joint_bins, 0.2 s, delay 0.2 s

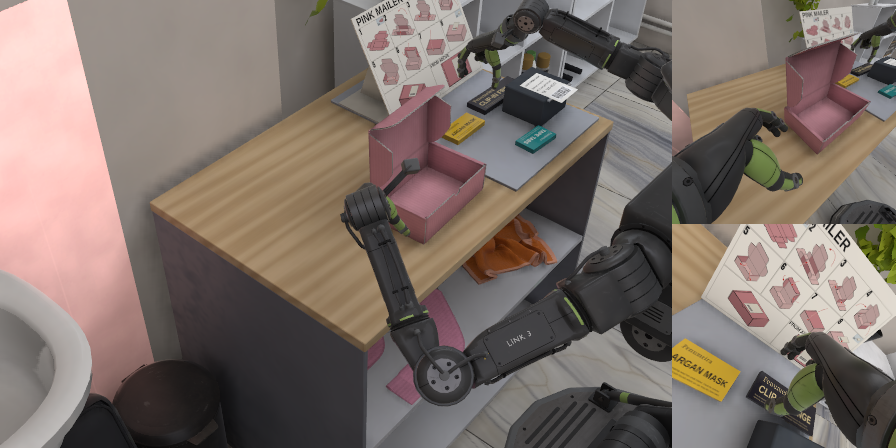R joints 85 36 -65 56 65 -70 14, 690 -305 94, 1 0 -100, 100 5 1, 74, tips 15 2 124, 24 91 126, 6 91 126, -10 40 66, -21 39 59. L joints 46 59 -18 102 95 -80 25, 476 264 132, -15 -55 -82, -96 26 0, 69, tips 15 -4 124, 24 -89 125, 6 -89 125, -10 -40 66, -22 -39 60. Torso joints 249. Base. Camera -291 1198 1175, 53 -54 -66, -72 -69 -1

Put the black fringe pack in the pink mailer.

128 128 128 128 128 128 128 196 128 128 128 128 128 128 128 128 128 128 128 128 128 128 128 128 128 128 128 128 128 128 185 128 128 128 128 128 128 128 128 128 128 128 128 128 128 128 128 128 128 128
